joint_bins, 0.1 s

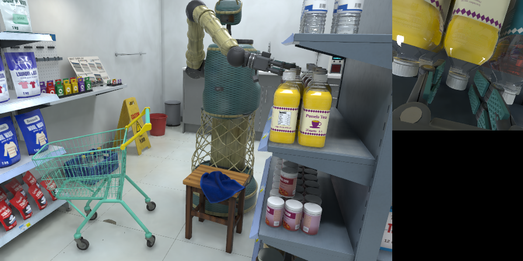R joints 135 -14 39 80 -96 46 57, 714 467 1105, -8 98 -20, -100 -8 0, 55. Torso joints 492. Base. Camera 1953 557 1195, -89 -36 -29, -38 92 2

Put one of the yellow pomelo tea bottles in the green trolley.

126 128 131 126 125 125 129 125 128 128 128 128
